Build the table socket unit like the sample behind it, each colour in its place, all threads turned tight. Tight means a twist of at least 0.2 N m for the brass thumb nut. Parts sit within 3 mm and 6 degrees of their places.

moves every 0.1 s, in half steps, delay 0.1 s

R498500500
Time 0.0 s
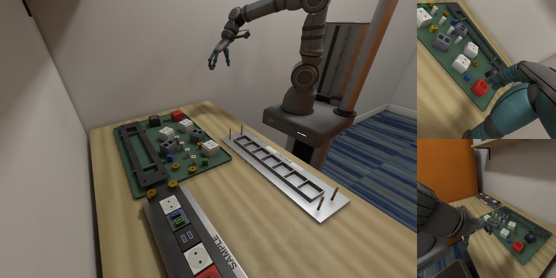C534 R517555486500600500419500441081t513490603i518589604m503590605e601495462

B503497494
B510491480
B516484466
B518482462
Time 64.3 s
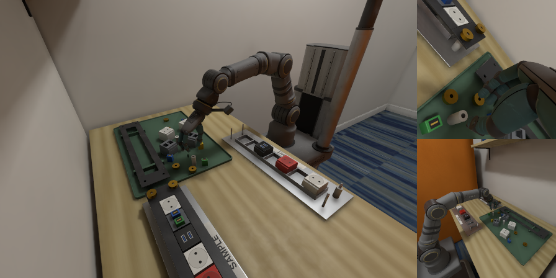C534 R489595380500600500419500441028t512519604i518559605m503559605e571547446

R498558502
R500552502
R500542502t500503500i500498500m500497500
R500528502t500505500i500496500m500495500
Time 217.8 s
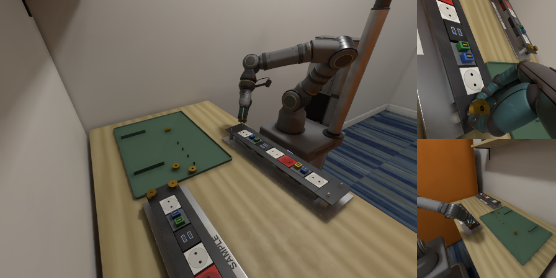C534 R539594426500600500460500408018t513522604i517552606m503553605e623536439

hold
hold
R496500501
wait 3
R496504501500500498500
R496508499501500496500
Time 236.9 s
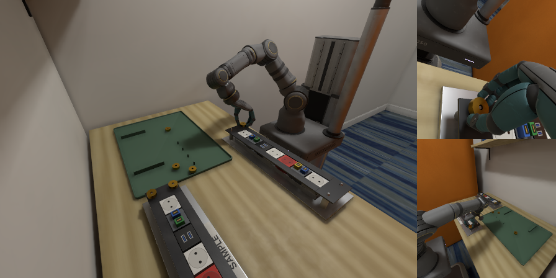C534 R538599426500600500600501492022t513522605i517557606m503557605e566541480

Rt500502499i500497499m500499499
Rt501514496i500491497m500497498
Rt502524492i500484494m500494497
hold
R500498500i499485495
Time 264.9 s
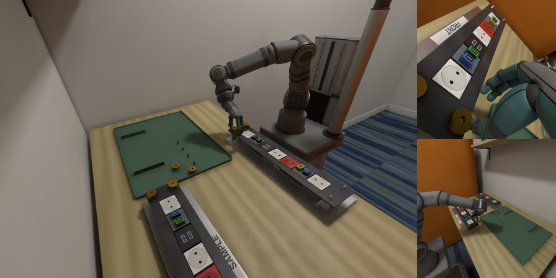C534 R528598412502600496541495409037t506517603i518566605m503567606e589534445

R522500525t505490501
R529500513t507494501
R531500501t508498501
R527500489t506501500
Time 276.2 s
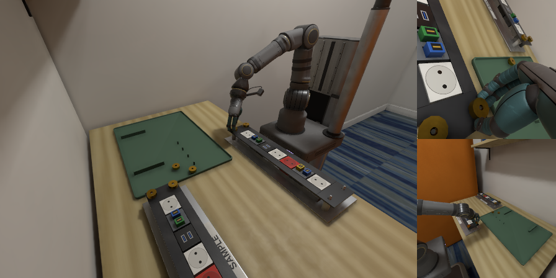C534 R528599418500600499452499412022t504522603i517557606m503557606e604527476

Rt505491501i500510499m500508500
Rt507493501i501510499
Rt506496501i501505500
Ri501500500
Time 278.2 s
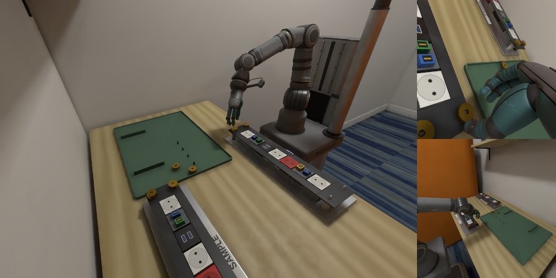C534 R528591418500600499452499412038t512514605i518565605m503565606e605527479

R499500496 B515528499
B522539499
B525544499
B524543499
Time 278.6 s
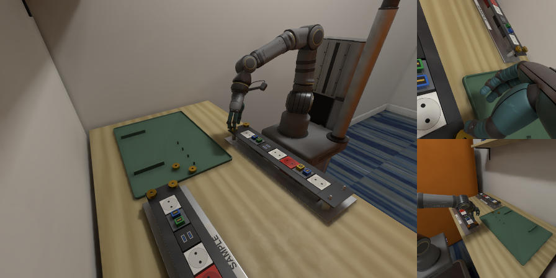C534 R528591407500600499452499412038t512514605i518565605m503565606e606527467

B520536499
B513524500
hold
hold
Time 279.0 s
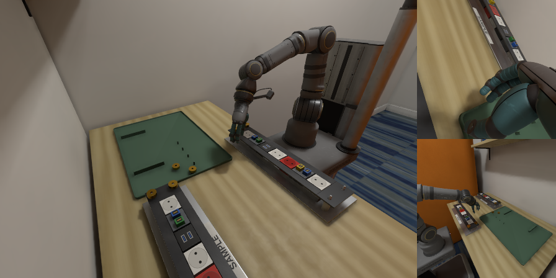C534 R529591388500600500452500412038t512514605i518565605m503565606e606527449

hold
hold
hold
hold
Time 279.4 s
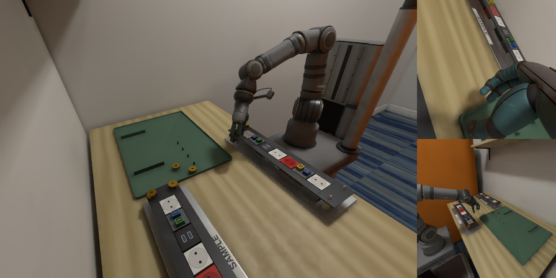C534 R529591389500600499452499412038t512514605i518565605m503565606e606527449

R494500499500502500500t500501500m501499499
R475500494500512500500t500503500i500499500m501498499
R447500487500526500500t501510499i500494500m500496499
R413500478500534500500t500502500i500499500m500499500
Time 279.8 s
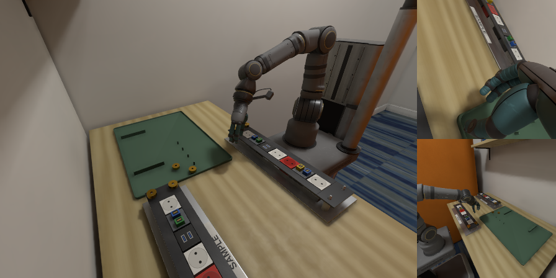C534 R527591388500600499449500414036t513515605i518564605m504563605e606527448

R388500473500534500500t500498500m500501500
R373500467500532500500i500502500
R364502466500530500500
R360502465500526502500t500499500
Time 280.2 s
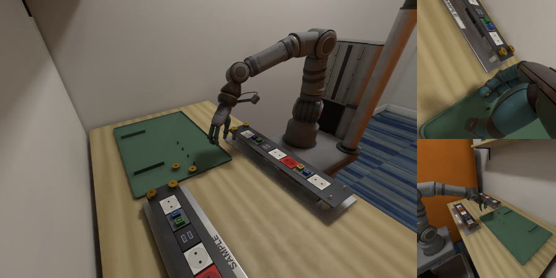C534 R510591384501600500434500425035t513516604i518563605m504563605e598527434

R360502465500524502500
R360506465500522502500
R364512466500520502500
R387530471500518500500
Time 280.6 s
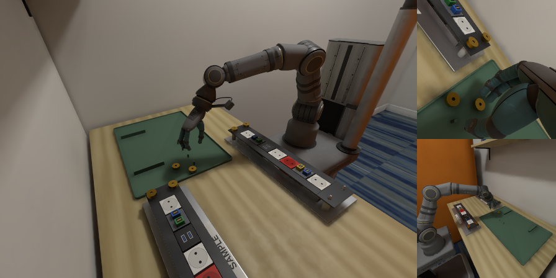C534 R485591378501600501424501435035t513516604i518563605m504563605e579539415

R415542478498514500500
R449538486498510502500
hold
hold
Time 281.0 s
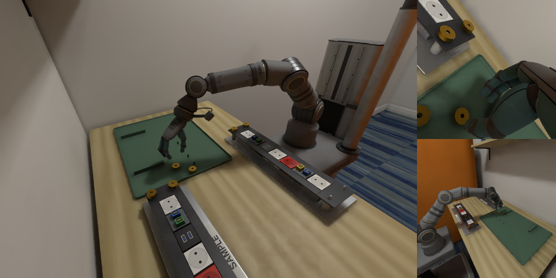C534 R475596375501600500420501440035t513516604i518563605m504563605e570547411

R496502501
hold
hold
R499518504
R499536506500500498500
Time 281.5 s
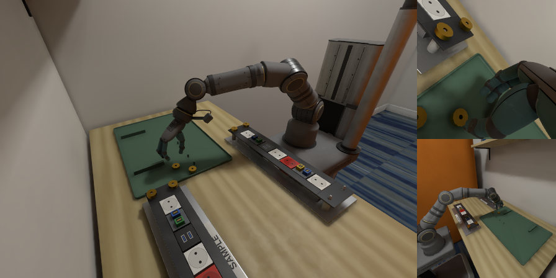C534 R474597375500600500420500441035t513516604i518563605m504563605e570548411

R499552506
R498556502
R498552502
R498542502t500503500i500498500m500498500
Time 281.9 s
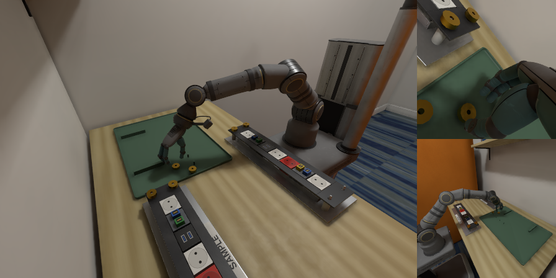C534 R474604375501600500420500441035t513516604i518563605m504563605e569548410

R500528502t500505500i500496500m500496500
R500518500t500505500i500496500m500496500
Rt500504500i500496500m500496500
Rt500504500i500496500m500496500
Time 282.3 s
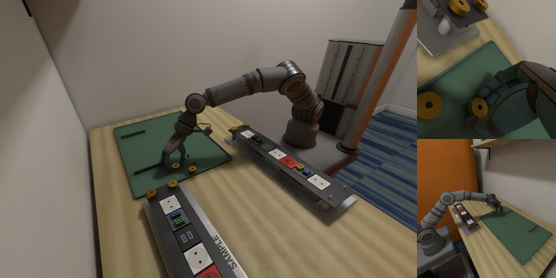C534 R474609376501600500420501441028t513519604i518560605m504560605e568549410

Rt500504500i500496500m500496500
Rt500504500i500496500m500496500
Rt500499500i500501500m500496500
Rt500501500i500499500m500501500
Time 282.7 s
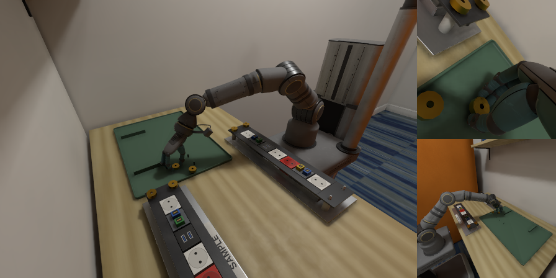C534 R474610375501600500420500441021t513522605i518557605m504556605e568549410

Rt500506498i500496499m500499499
Rt501512497i500493498m500498499
R500494502t501509498i500494499
R502470500500496500500t501509498
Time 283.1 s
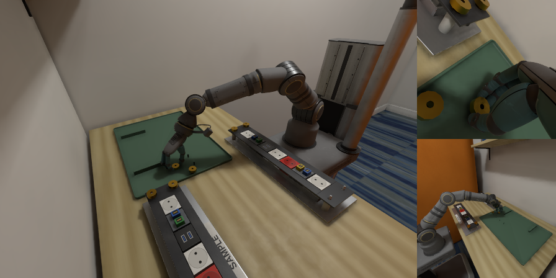C534 R474610375501600500420500441019t513524604i518556605m503556605e568549410

R510440496500494500500t501508498m500497499e513488502
R536418486500486500500t501509498i499494498m500496499e533470504
R570412472500480500500
R601426460500474500500
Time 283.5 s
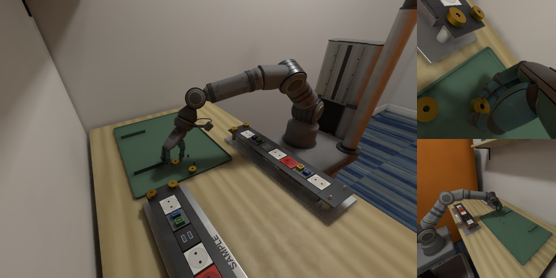C534 R477601374500600500422500437019t513524604i518555605m503555605e572545411

R621446451500472500500
R633468447500472500500t501510497i500493498
R638482444500472498500t501512497
R640492443500472498500t501513496i500492498m500496498
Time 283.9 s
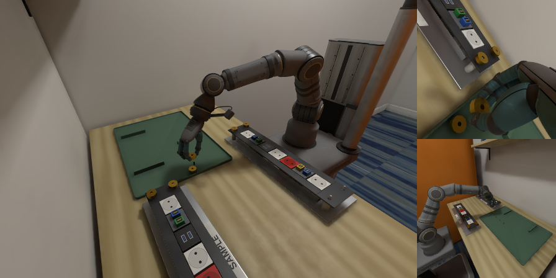C534 R493593367500600500431500428019t513524604i518555605m503555605e582538413

R640498443500470498500
R640500443500470498500
R640500443500470498500
R640498443500472498500
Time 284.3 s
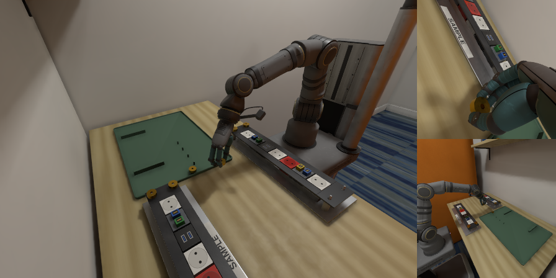C534 R515592358500600500443500418018t513525604i518555605m503555605e594531420

R640498443502472498500
R640500443502472500500
R640500443500470500500
R640500443500470500500
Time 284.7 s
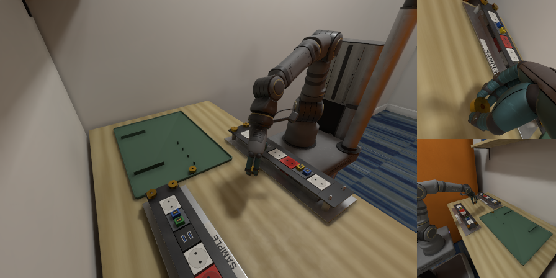C534 R540592348500600500458500409018t513525604i518555605m503555605e601528429

R640498443500470498500
R640498443500472498500
R637500444500472498500
R621506451500474498500
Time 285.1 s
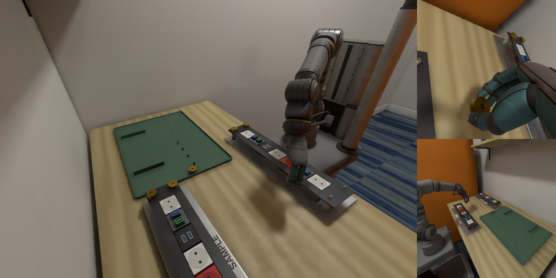C534 R560592340500600500472500404018t513525604i518555605m503555605e603527431

R601510460500478498500
R567510474
R536506486500492500500
R513502496
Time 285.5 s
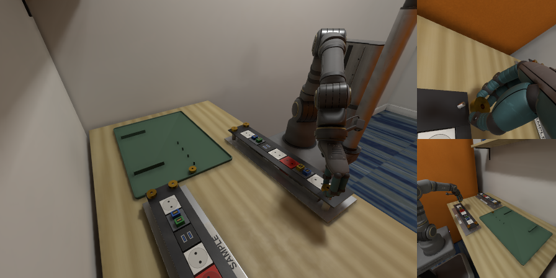C534 R578594332501600500484501401018t513525604i518555605m503555605e605527429

hold
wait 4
R496498501
hold
hold
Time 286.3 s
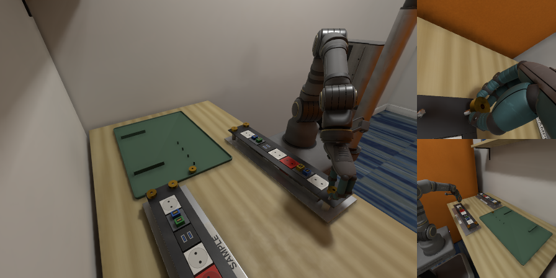C534 R579594332500600501485501401018t513525604i518555605m503555605e605527429

R496500503
hold
hold
hold
hold
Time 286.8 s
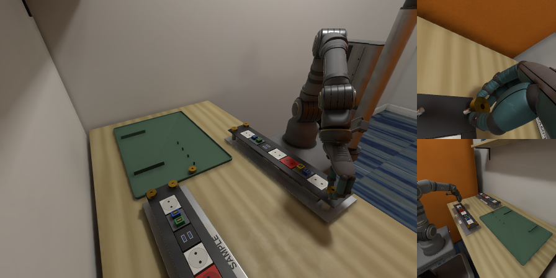C534 R578594332500600501485501401018t513525604i518555605m503555605e605527429

R500504502498500498500
R502510502496500499500
R502514502
R502512500
R500510500
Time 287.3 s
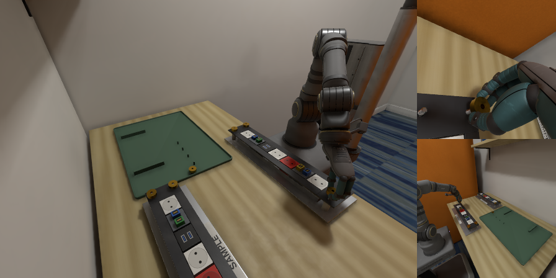C534 R579595332501600499485499401018t513525604i518555605m503555605e605527430

R500508500
R498510500
R498510502
R498510502t500512497i499491498m501495499
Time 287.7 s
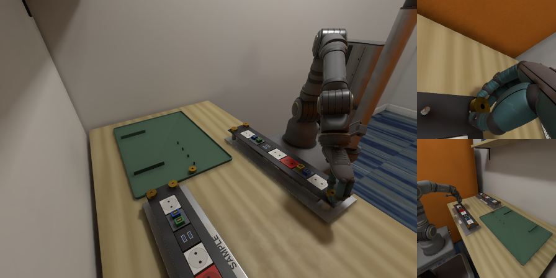C534 R579597332501600499485499401018t513525604i518555605m503555605e605527429

R498508500
R498504500
hold
hold
Rt501507498i499496498m500498499
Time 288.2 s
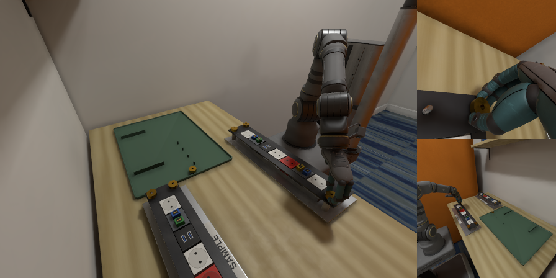C534 R579598332501600499485499401019t512524604i518555605m504555605e605527429

Rt500501500i500499500m499500500
Rt500499500i500501500m500501500
R498500502500498500500t500498500i500502500m500502500
R498502500500486500500t500498500i500502500m501502500
R498502500500472500500t500497500i500503500m500503500
R498502500500460500500t500492500i500508500m500508500
R498500500500456500500t500491500i500509500m500509500
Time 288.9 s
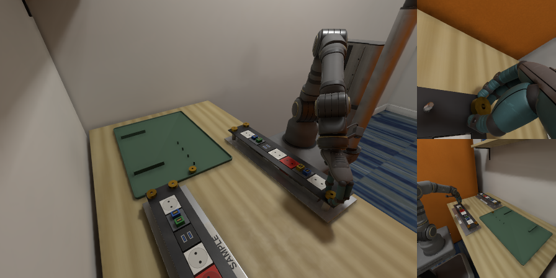C534 R579599332501600499494499400026t512520605i518559605m504559605e604527428

R498500498500454500500
R498500498500454500500m500503500
R498500498500466500500
hold
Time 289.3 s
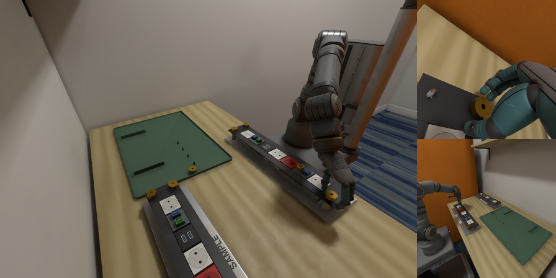C534 R579599332501600500518500402042t512512605i518566605m504566605e603528424

hold
hold
hold
hold
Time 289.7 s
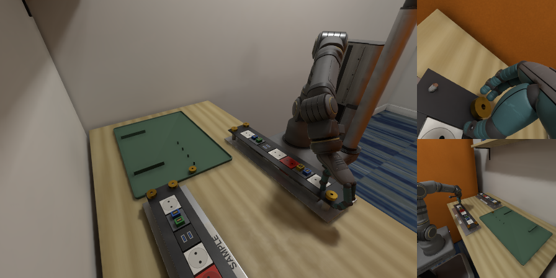C534 R579599332501600500524500403042t512512605i518567605m504566605e603529423

R503494493496500499500
R507490485492500499500
R515490481492500499500
R519492482
R521496482
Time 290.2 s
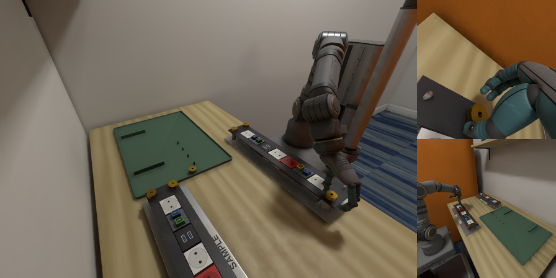C534 R580598329501600496524496403043t512511605i518567605m504566605e603529423

R521498478t501502500
R516500473498500500500t501504500e509506480
R507500468t500506500
R494500465t499508500
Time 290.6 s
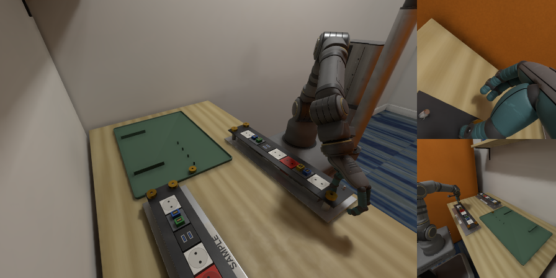C534 R584598326501600496524496403047t515507605i518567605m504566605e603529422

R478500467t497509499
R466500479
R459500497t494504499
R462500515t493501500
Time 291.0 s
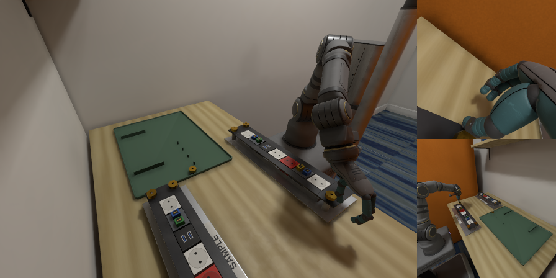C534 R581598321501600495524495403036t516518604i518567605m504566605e603531417

R470500525t494497500
R481500534t495494501
R492500536t497491501
R506502534t500489501
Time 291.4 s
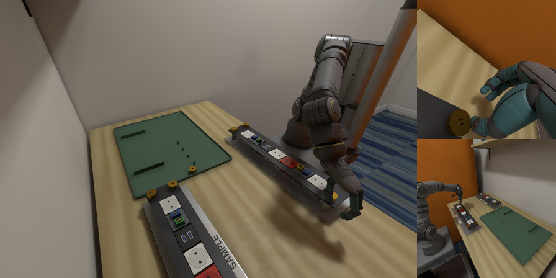C534 R577598324501600495524495403034t509520603i518567605m504566605e602530418

R517502528t503489501
R525500518t505491501
R530500507t506495501
R528500495t505499500
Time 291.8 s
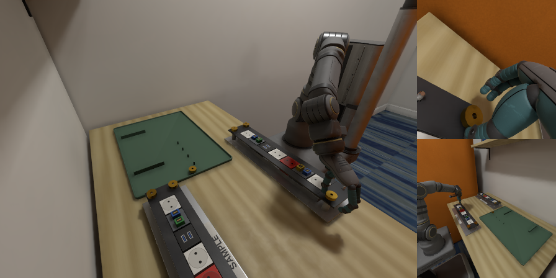C534 R580598328501600495524495403048t510506605i518567605m504566605e603529423

R524500484t505502500
R516498475t503504500
R509500468t502506500
R494500466t500507500
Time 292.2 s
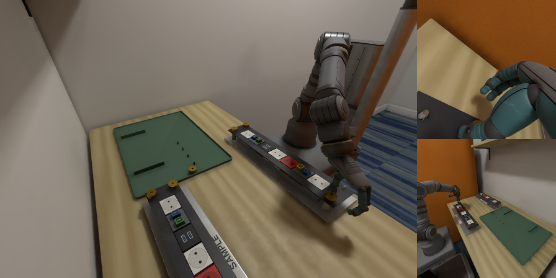C534 R584598326501600495524495403048t516506605i518567605m504566605e604529422

R478500469t498507500
R466500481t496507499
R459500497t493506499
R462500515t491502499
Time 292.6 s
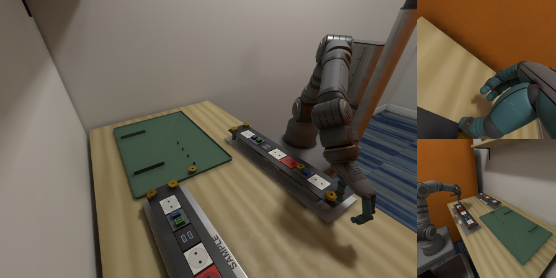C534 R581598321501600495524495403037t518517604i518567605m504566605e603531417

R468500526t491498500
R479500534t493494501
R492502536t496491501
R506502534t499489501
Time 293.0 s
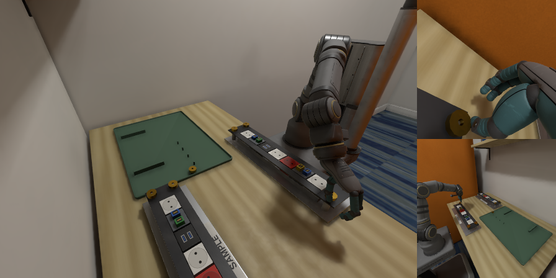C534 R577598324501600495524495403034t509520603i518567605m504566605e602530418

R517500528t502490501
R525500518t504491501
R530500509t506495501
R528500495t506499501
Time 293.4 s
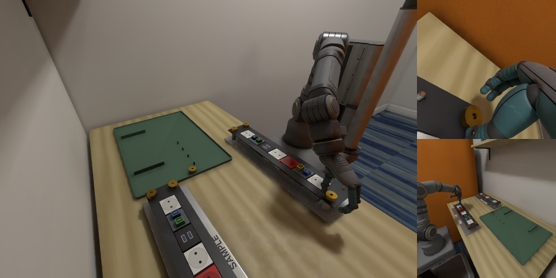C534 R580598328501600495524495403048t509506604i518567605m504566605e603529423

R524500484t505502501
R516498475t503503500
R507500468t502506500
R492500467t500506500
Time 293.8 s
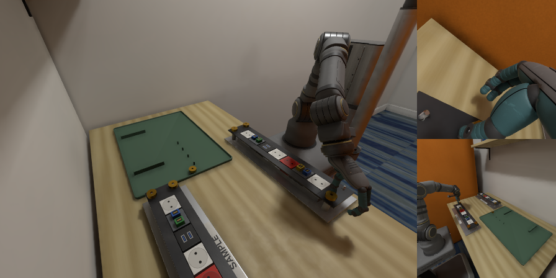C534 R584598326501600495524495403048t515506605i518567605m504566605e603529422

R478500469t498507500
R466500481t496508500
R459500495t493507499
R462500513t491503499
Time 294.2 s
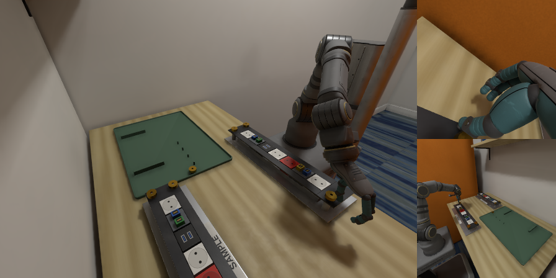C534 R581598321501600495524495403037t519517604i518567605m504566605e602531417

R468500526t491498500
R479500534t492494500
R492502536t495491501
R506502534t498489501
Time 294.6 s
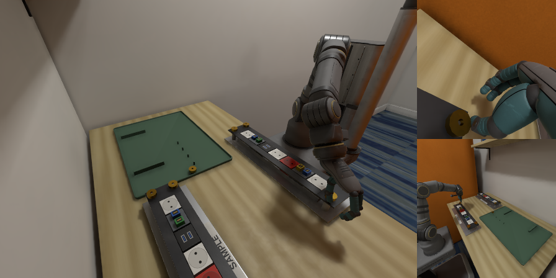C534 R577598325501600495524495403035t508520603i518567605m504566605e602530419

R517500528t501489501
R525500518t504491501
R530500509t506494501
R528500495t506498500
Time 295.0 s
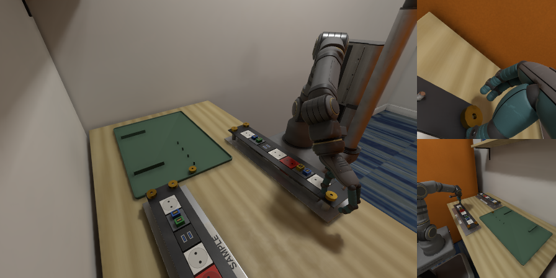C534 R580598328501600495524495403046t508508604i518567605m504566605e602529422

R524500484t506501500
R516498475t504503500
R507500468t503506500
R492500467t501507500
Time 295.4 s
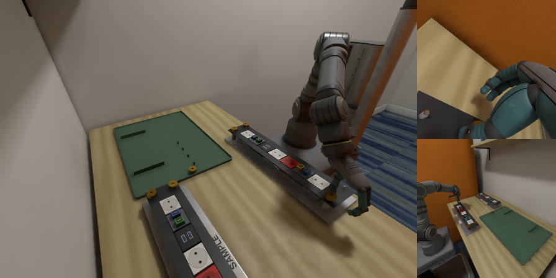C534 R584598326501600495524495403049t515505604i518567605m504566605e603529422

R478500469t498508500
R466500481t496508500
R459500497t493507500
R462500513t491503500
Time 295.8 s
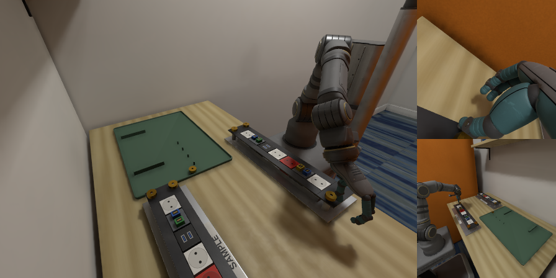C534 R582598321501600495524495403039t520515604i518567605m504566605e603531417

R468500526t491499500
R479500534t492494500
R492502536t495491500
R506502534t498489501
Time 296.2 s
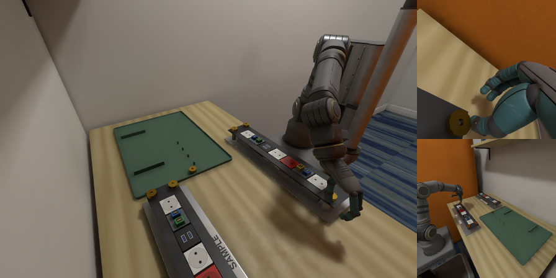C534 R577598324501600495524495403033t509521603i518567605m504566605e601530418

R515502530t502489501
R511502531506500501500t504491501
R506504534511500502500t506494501
R498504527511500502500t505499500
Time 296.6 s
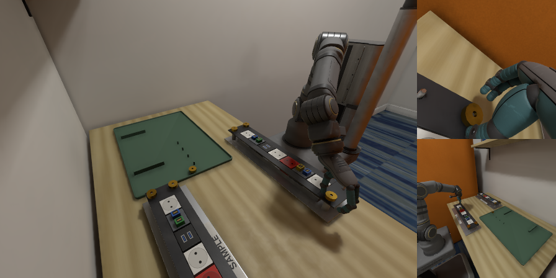C534 R579599329500600496524496403045t509509604i518567605m504566605e602529422

Rt503503500
hold
R496500503
hold
Rt500501500
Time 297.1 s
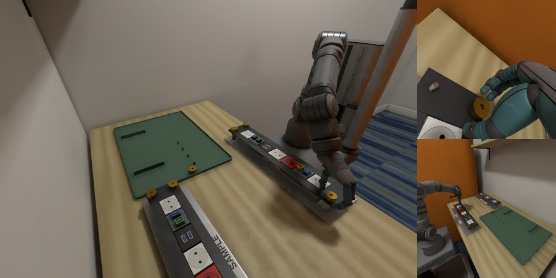C534 R579599332499600500524500403043t513511604i518567605m504566605e603529424

R498498500
R505496491496500499500
R509494482489500498500
R515494481
R520496484493500497500
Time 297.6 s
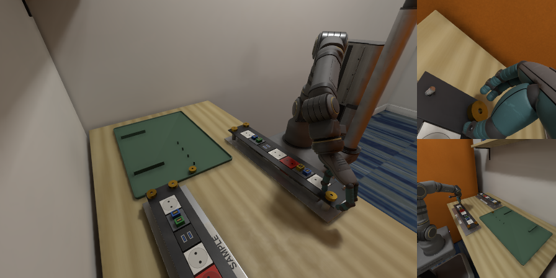C534 R580599330500600497524497403042t513512604i518567605m504566605e603529423

R524498484
R523500478
R515500471t501503500
R506500466t501506500
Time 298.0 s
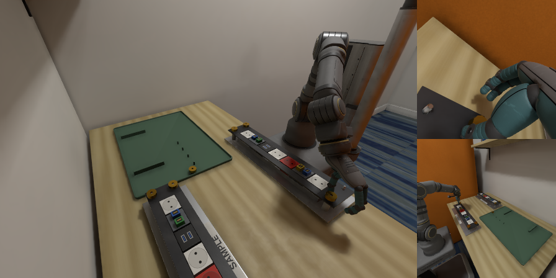C534 R584598327501600496524495403047t514507605i518567605m504566605e603529422

R492500465t499508500e502510467
R478500469t497508500
R466500481t495507499
R459500497t493505499
